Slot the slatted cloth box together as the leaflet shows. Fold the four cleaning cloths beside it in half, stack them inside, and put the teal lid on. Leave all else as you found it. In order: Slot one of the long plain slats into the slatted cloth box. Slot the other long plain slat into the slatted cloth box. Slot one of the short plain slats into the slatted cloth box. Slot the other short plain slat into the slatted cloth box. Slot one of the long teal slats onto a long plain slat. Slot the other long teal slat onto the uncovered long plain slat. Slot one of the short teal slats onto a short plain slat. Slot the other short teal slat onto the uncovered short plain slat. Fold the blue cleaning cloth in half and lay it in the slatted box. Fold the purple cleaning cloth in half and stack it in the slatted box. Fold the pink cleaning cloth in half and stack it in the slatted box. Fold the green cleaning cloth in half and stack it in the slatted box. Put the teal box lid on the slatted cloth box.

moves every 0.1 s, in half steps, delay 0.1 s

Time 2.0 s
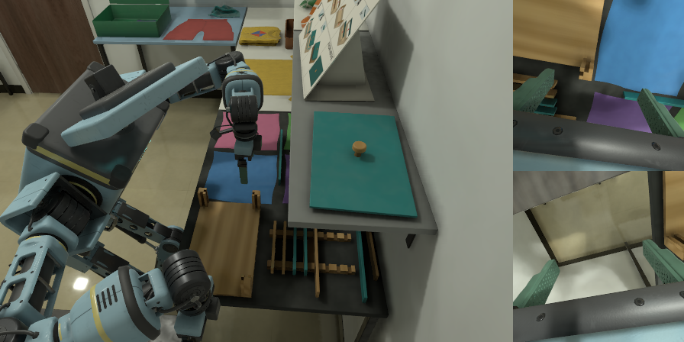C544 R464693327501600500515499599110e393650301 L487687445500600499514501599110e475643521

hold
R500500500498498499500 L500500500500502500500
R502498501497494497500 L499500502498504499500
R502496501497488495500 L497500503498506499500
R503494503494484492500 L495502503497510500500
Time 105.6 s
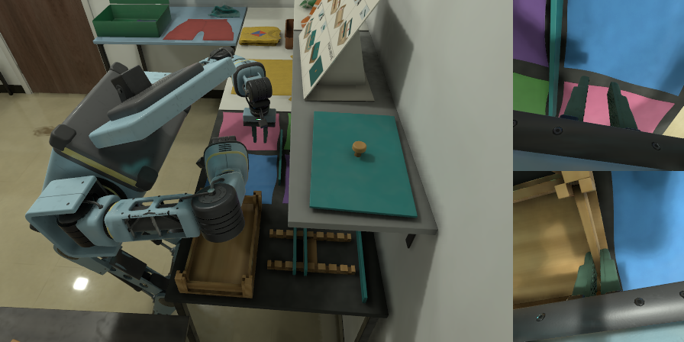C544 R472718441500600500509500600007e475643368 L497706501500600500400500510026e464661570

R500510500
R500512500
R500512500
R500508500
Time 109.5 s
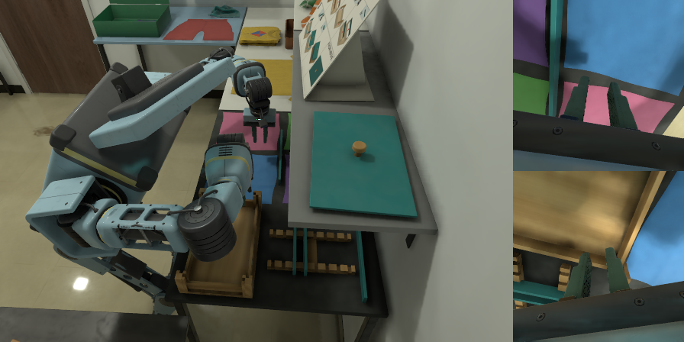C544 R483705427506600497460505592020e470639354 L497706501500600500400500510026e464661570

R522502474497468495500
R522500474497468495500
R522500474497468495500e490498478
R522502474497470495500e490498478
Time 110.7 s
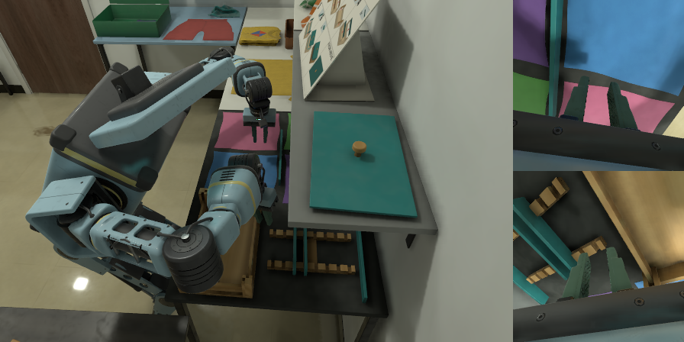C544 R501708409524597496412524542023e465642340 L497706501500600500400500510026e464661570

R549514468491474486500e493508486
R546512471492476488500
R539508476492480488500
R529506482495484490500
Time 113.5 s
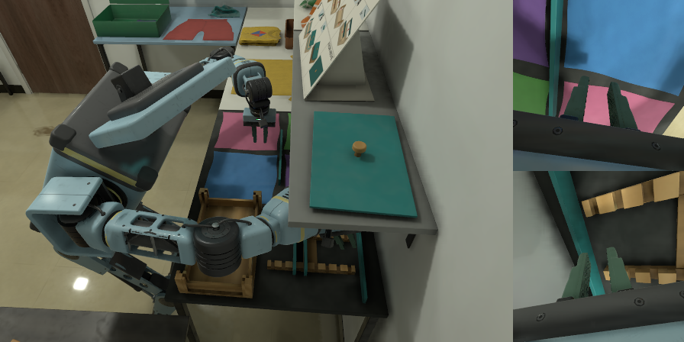C544 R561717392540591494410541513023e474656356 L497706501500600500400500510026e464661570

hold
R503500500
hold
hold
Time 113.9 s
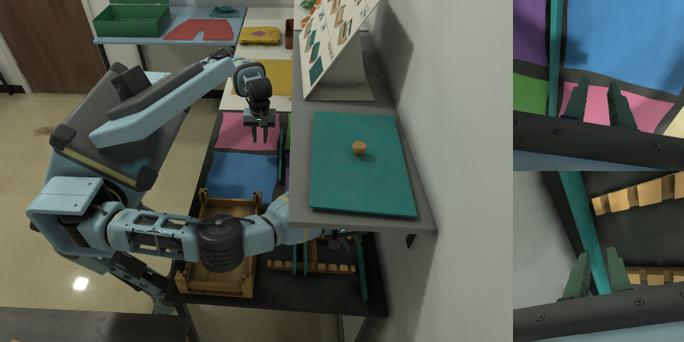C544 R564717392541591494410541513023e475657359 L497706501500600500400500510026e464661570

R500500500500500500503
R504502498
R508502497
R510502495
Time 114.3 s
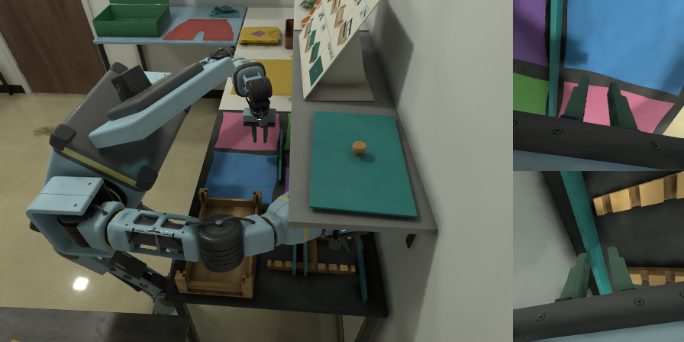C544 R565717391541591494410541513026e475657359 L497706501500600500400500510026e464661570

R510502495
R510504495
R508506497
R505508497
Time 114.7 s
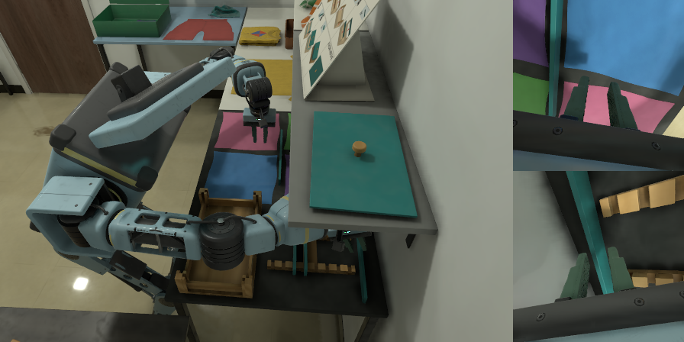C544 R567718390541591494410541513026e476659361 L497706501500600500400500510026e464661570

R503508500
R503508500
R504510501
R506510500
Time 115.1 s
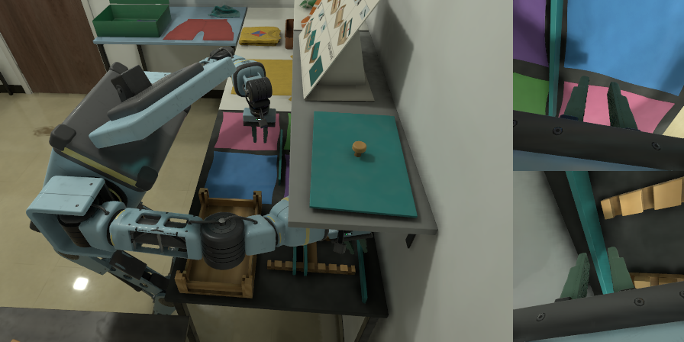C544 R568720390541591494410541513026e476660362 L497706501500600500400500510026e464661570

R504508498
R504508498
R503510500
R503510500
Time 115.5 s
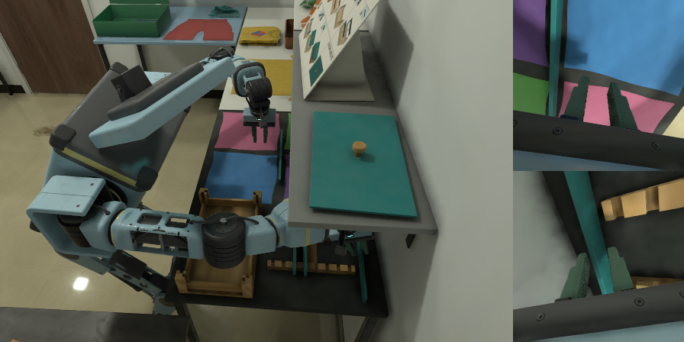C544 R568722390541591494410541513026e476662364 L497706501500600500400500510026e464661570

R503508500
R503506500
hold
hold
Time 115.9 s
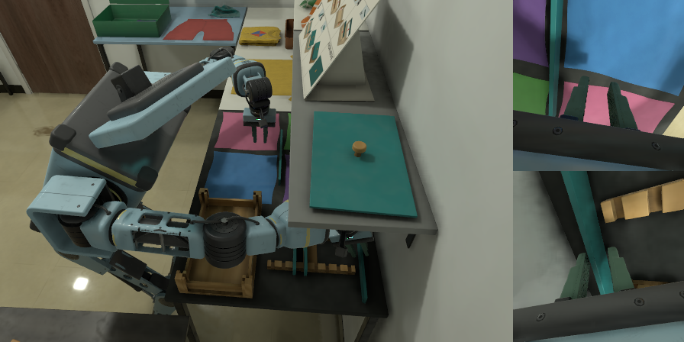C544 R569724390541591494410541513026e476663365 L497706501500600500400500510026e464661570

hold
R497500500499498502495
R497502500499498502488
R497502500
R494502500
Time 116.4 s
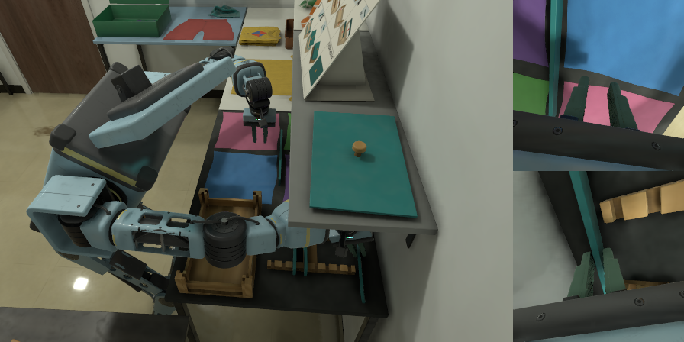C544 R569724390540591494409540512014e476663365 L497706501500600500400500510026e464661570

hold
R500500500
hold
hold
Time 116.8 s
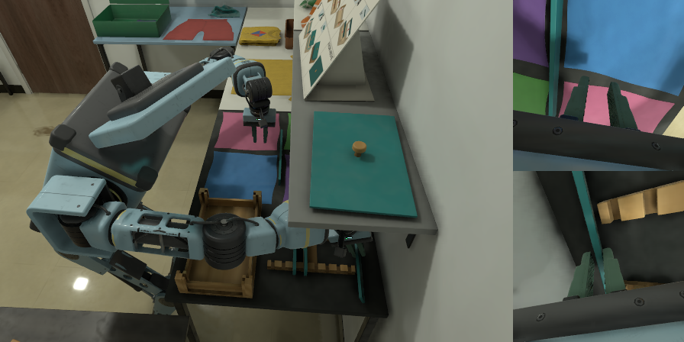C544 R568724390540591494409541512014e476663364 L497706501500600500400500510026e464661570

hold
R500500500500500500486
hold
hold
hold
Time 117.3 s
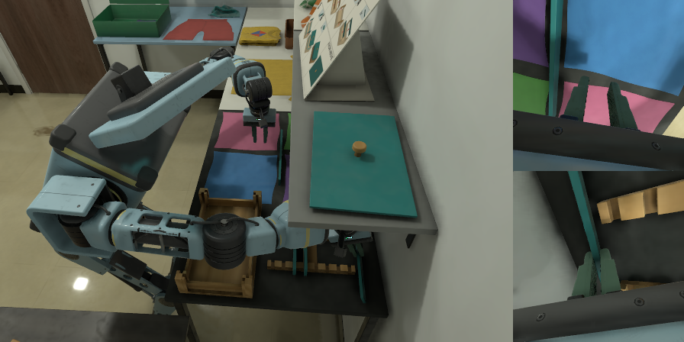C544 R568724390540591494409540512007e476663364 L497706501500600500400500510026e464661570

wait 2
R500496500
R500492500
R500486500
R500482500
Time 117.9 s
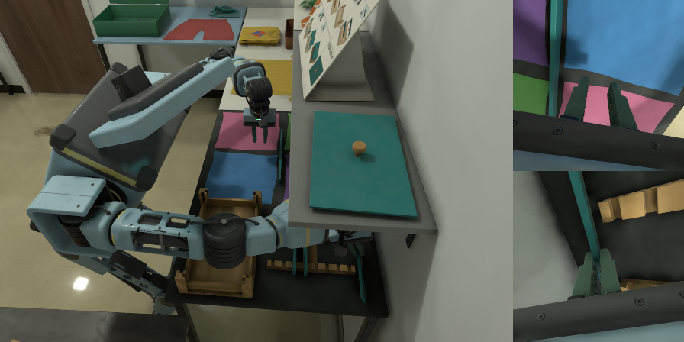C544 R568723390540591494409540512007e476662364 L497706501500600500400500510026e464661570

R498478499
R496476499
R486478501
R475484502e492476469
